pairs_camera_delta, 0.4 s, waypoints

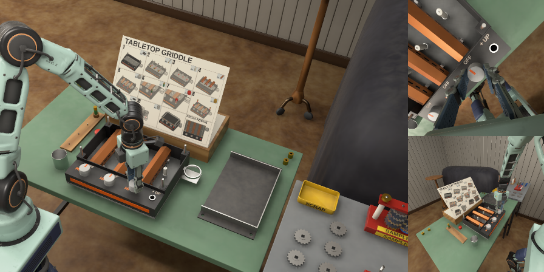R -222 147 1430, -7 72 70, 54 61 -58, 36. Base. Camera 1241, 8 -71 -70

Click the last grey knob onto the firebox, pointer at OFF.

position x=-1 y=+5 z=+5 rotation rx=+0.2 ry=-0.5 rz=-0.2 grip=-10 | base forward=+0 left=+0 turn_left=+0.0
